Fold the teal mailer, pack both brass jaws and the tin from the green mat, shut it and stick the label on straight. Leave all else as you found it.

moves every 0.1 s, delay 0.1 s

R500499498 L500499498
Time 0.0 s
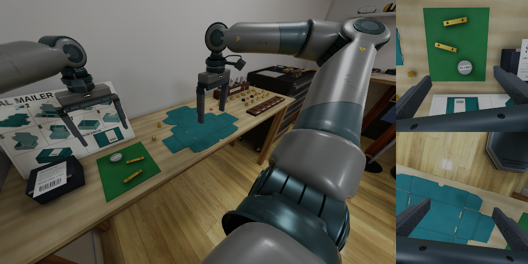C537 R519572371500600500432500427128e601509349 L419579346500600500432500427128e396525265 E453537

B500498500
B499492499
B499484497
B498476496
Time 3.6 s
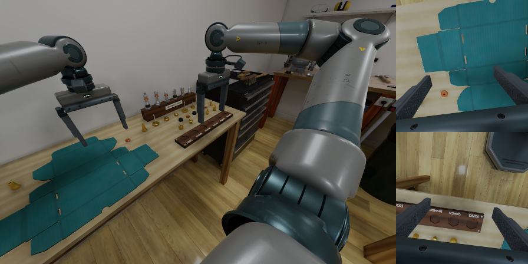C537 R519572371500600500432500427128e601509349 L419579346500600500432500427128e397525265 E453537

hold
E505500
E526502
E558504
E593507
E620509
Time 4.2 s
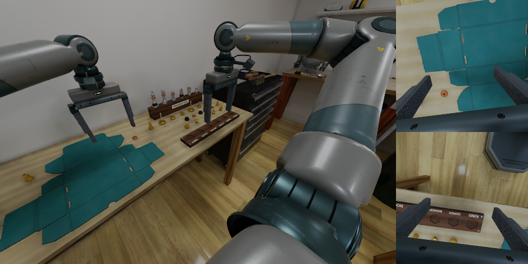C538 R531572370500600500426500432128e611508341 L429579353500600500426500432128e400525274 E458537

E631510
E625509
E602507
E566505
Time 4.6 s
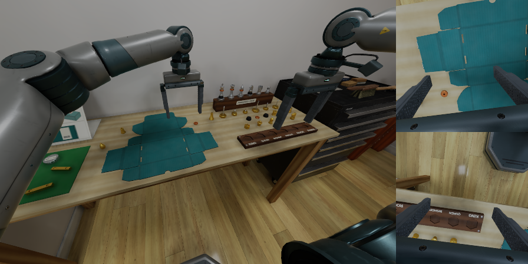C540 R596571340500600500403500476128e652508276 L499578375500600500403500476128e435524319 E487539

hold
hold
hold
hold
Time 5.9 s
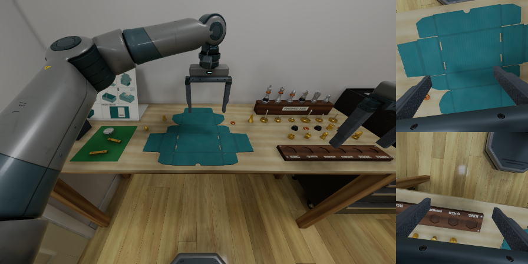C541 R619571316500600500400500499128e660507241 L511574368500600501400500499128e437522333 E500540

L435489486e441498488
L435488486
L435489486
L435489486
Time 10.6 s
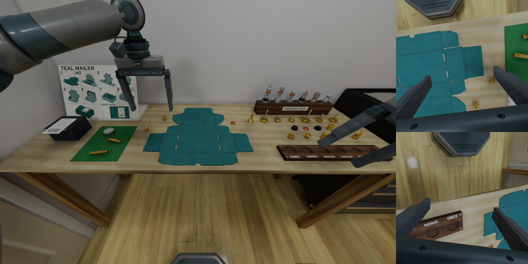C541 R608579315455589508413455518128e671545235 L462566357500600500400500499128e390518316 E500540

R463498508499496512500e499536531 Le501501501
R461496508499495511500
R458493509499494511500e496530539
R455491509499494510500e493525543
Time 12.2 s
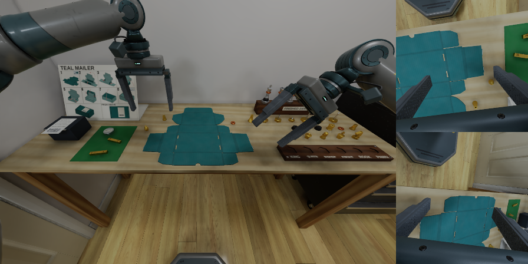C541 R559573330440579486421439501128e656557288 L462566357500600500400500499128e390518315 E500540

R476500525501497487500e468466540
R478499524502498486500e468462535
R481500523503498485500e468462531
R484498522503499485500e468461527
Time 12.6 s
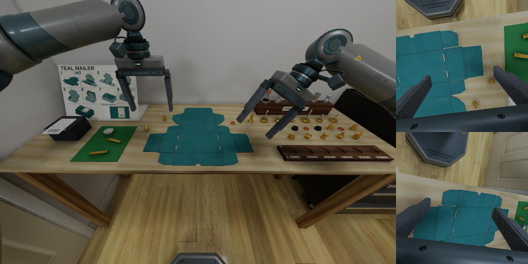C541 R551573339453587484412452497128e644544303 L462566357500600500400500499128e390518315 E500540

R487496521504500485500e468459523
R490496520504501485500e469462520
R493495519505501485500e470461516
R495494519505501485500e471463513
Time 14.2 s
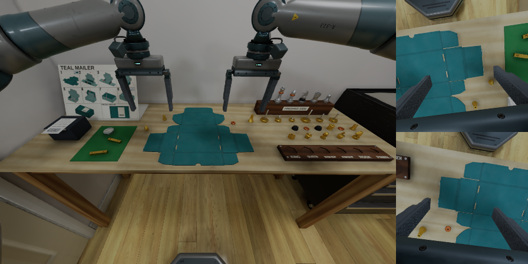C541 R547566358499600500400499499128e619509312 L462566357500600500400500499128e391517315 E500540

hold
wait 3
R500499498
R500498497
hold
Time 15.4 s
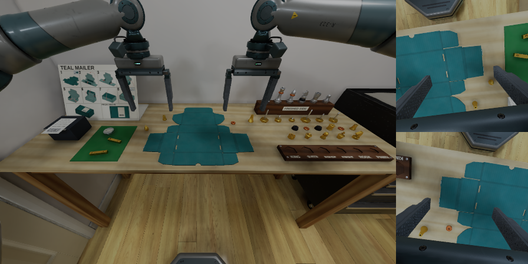C541 R547566358500600499400500499128e618508312 L462566357500600500400500499128e390517315 E500540

R485537548 L547535534500500489475
R485543555500500501474e470527530 L552540539500500488476
R485543554500500501500e468527529 L553540539501500487500
R485543549501500502465e470527526 L553539537501500487479
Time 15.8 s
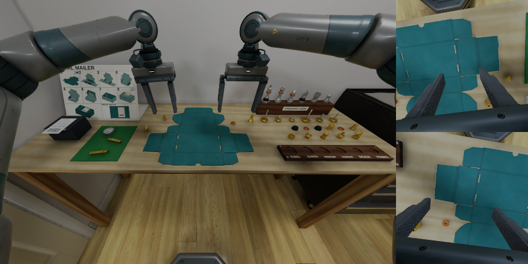C541 R543577372498600499400498500123e609516321 L476576367511599499401511499064e399527323 E500540

R488543539 L553539537501500487500
R491545528502500502491 L553539537501500487478
R496547516 L548542534501500487500e527537517
R499548507501500502491 L540546528501500487479e519540513
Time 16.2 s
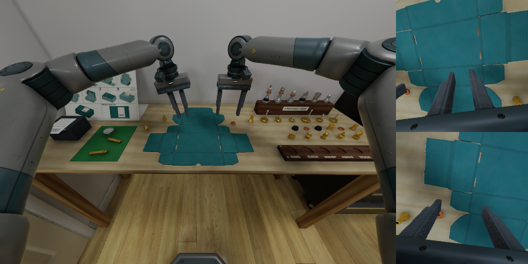C541 R539591385497600500400497499084e604525327 L492589379524597499403524499021e409537330 E500540

R500549501501500502500 L526551518501500487500e504545507
R499546499 L514553509501500487500e492546502
R499533499 L505540504501500490500
R499518499500501501500 L501523501
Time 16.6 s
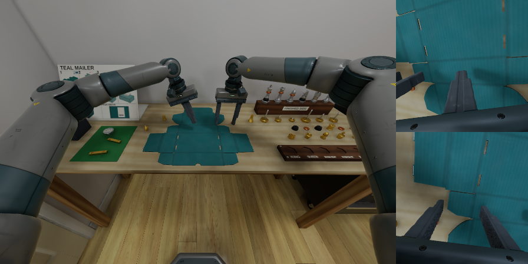C541 R538605386495600500400495499075e605531328 L500603385536593499407536499000e410547332 E500540

hold
R501501498
L500499498
hold
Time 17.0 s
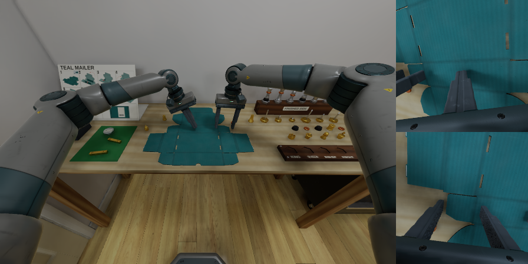C541 R539610386494600500400494500075e606534329 L501609386541591500409541500000e408552332 E500540

hold
R500504499 L500506499
R500510499500499500500 L500512499
R500513499 L500517499
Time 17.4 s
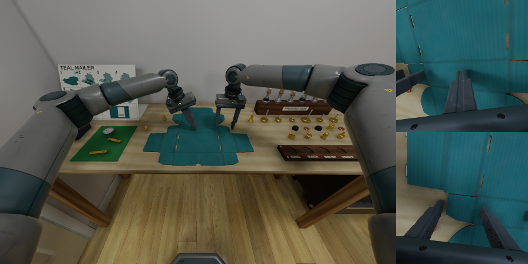C541 R539611386494600500400494500075e606535329 L501610386541591500409541500000e408553332 E500540

R498511499 L500516499
R495506499 L499511499501500500500
R491503499
R491500499
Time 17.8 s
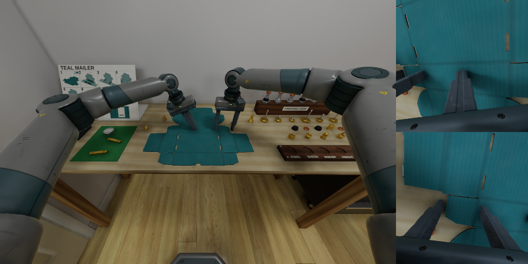C541 R538614386494600500400494499076e605536330 L501613386541591500409541500000e407555332 E500540

R492498499
R495494500
R496490500
R496486500500500502500
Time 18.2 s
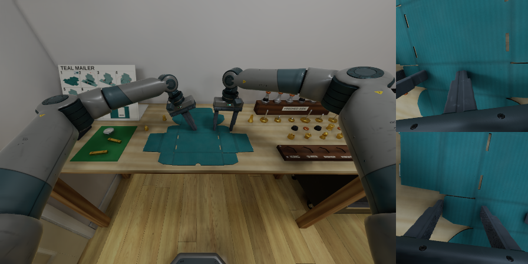C541 R537613386495600500400495499076e604536331 L501613386541591501409541500000e407555332 E500540

R494483500
R492482500
R491482500
R492485500501500502500
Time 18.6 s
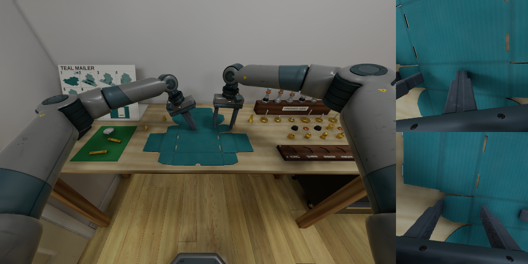C541 R536609386494600500400494500076e603533330 L501613386541591501409541500000e407555332 E500540

R495491500
R503502500
R510512499500500501500
R511519499500500500500
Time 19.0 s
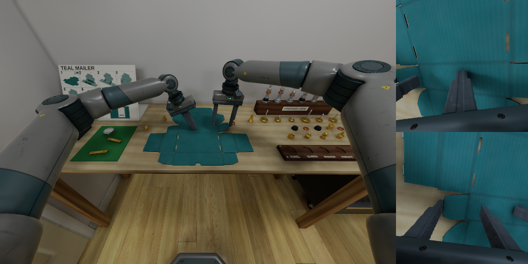C541 R535606386494600500400494500076e603533330 L501613386542591501409542500000e407555332 E500540

R507521500e502509501
R500514500
R494505500
R491492500
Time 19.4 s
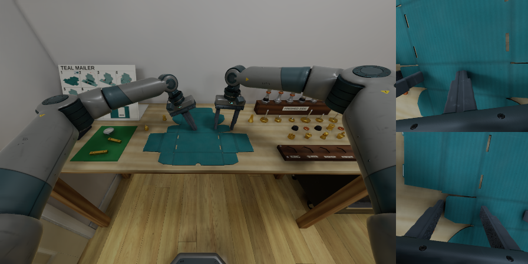C541 R537612386494600500400494500075e605535330 L501613386542591501409542500000e407555332 E500540

R490482499500500501500
R486476499500499503500
R481474499500499505492
R475477499500500506500
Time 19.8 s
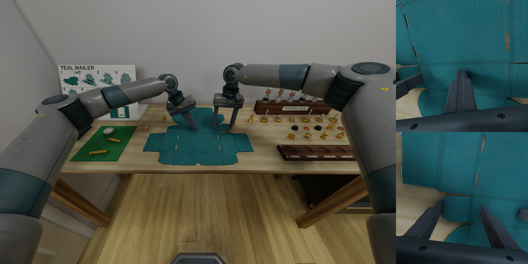C541 R535608386493600500400493500076e603533330 L501613386541591501409541500000e407555332 E500540

R468481499500500508479
R467488500500500509500
R471493500500500509486
R475499500500500509500
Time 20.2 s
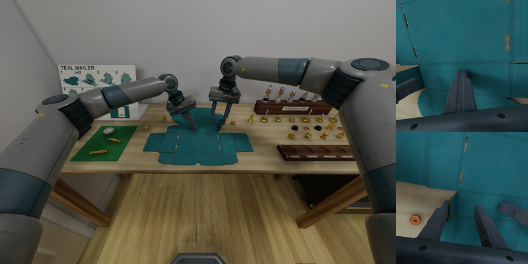C541 R527602386487599500401487500052e601532331 L501613386541591501409541500000e407555332 E500540

R477506500500500509494
R480513499500500507500
R483518500
R487521499
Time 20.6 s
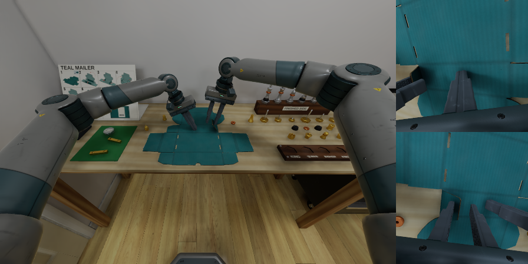C541 R519603386477597500403477500032e600536332 L501613386542591501409542500000e407555332 E500540

R490521500
R493516500
R496511499e496504502
hold
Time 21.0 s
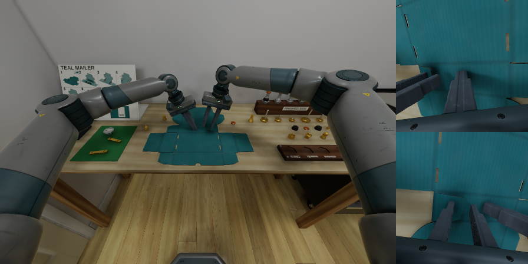C541 R516610386476597500403476500032e598539333 L501613386542591501409542500000e407555332 E500540

hold
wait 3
R500500500
R501501500
R501501501
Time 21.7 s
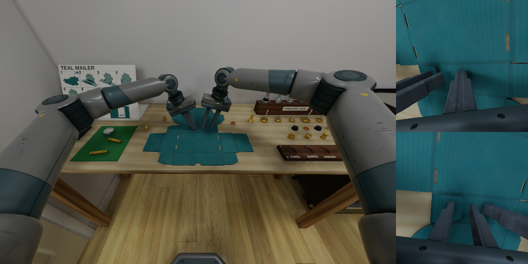C541 R516611386476597500403476500032e598539333 L501613386542591501409542500000e407555332 E500540

hold
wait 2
R497497501500500505468
R492494501500500510500 L500506498
R482493500500500514500 L500499498
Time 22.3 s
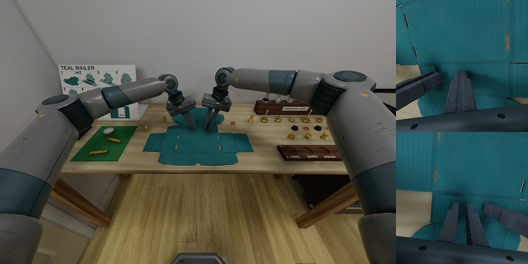C541 R515610386472596500404472500000e600540333 L501613386542591501409542500000e407555332 E500540

R476495500501500515500 L497490498499500502510
R480504499501500511500 L482484499500500506500
R487511498 L464482499500500511538
R495515498 L449485499500500516500e493474496
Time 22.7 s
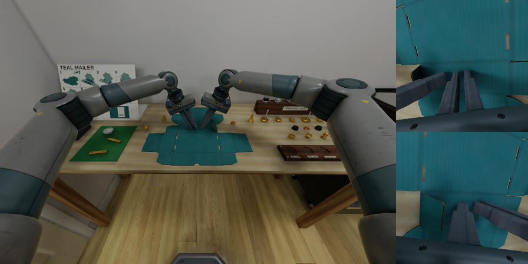C541 R509610386461592500408461500000e602543332 L498610386538592500408538500024e407553331 E500540

R498515498 L443491498500500519531e494474496
R500511499 L442496499500500521500
L444501500500500521507
L455508500500500517500
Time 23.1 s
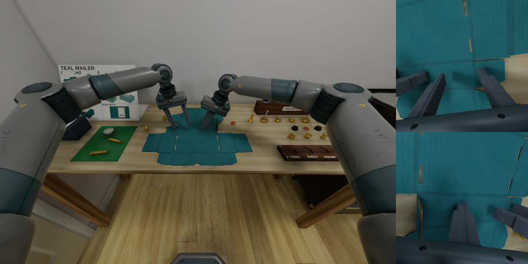C541 R509613387459591501409459499000e602546333 L481608386520598501402520500075e404546330 E500540

L469514500500500512500
L484513500
hold
hold
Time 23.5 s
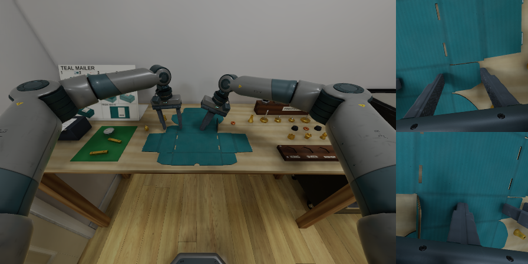C541 R509613387459591501409459499000e603547333 L471612386507600500400507500075e403544329 E500540

hold
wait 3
L502500500
L502500501
hold
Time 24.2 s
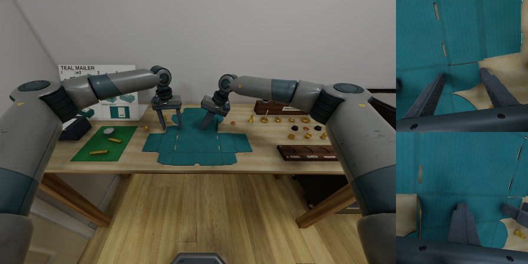C541 R509613387459591501409459499000e603547333 L471612386506600501400506500075e403544329 E500540

hold
hold
L498500499
L495501498
L495506498
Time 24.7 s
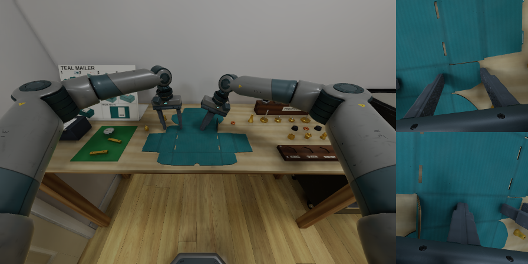C541 R509613387459591501409459499000e603547333 L471612387506600501400506500075e403544330 E500540

L498510499
L504509500499500501500
L508505500
L508502500
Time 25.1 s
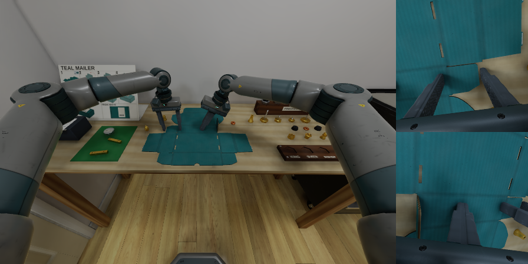C541 R509613387459591501409459499000e603547333 L470614386505600500400505500076e404545330 E500540

L508499500500500499500
L505495499
L504491499e500495499
L505486499e501492499
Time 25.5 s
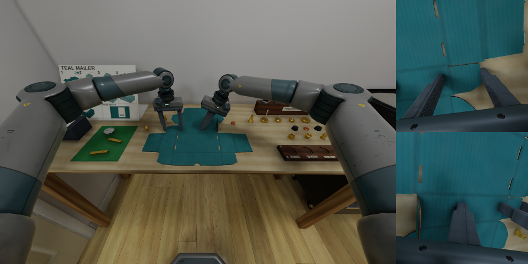C541 R509613387459591501409459499000e603547333 L472614386504600500400504499076e405545330 E500540

L507483499500500498500
R500508499 L509482499
L510483499500500498500
L509486499
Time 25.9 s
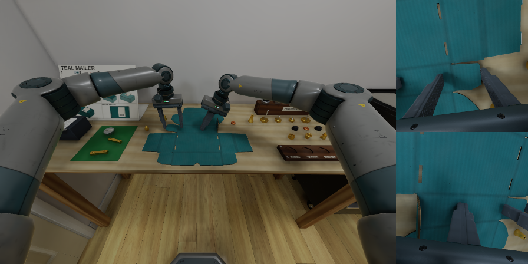C541 R509613387459591501409459499000e603547333 L472609386505600500400505499077e405542330 E500540

L506492499
L498502499
L491512499
L490521499
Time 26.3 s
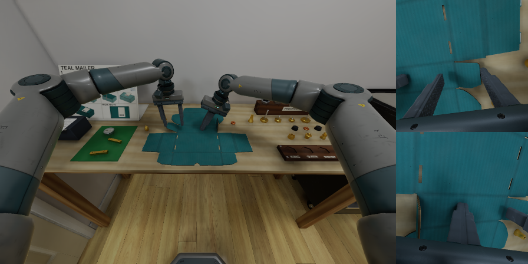C541 R509613387459591501409459499000e603547333 L473606386505600500400505499076e406541330 E500540

L494523499500500500500
L500515500
L506505500500500500500
L508492500
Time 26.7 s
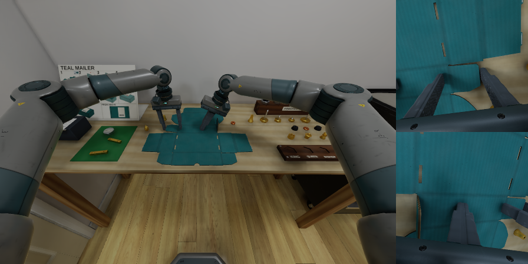C541 R509613387459591501409459499000e603547333 L471612386506600500400506500075e403545330 E500540

L510482500500500499500
L515476499500500497500e509488502
L520474499500500495492
L526477499500500493500
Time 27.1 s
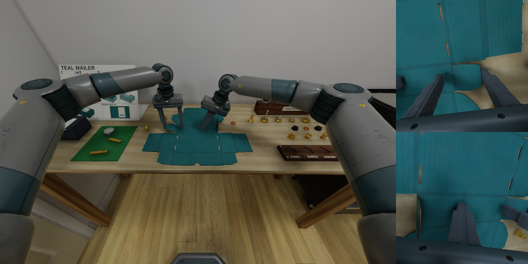C541 R509613387459591501409459499000e603546333 L473608386506600500400506499075e406541330 E500540

L532482499500501492481
L533489500500500491500
L529493500500500491486
L525499500500500490500
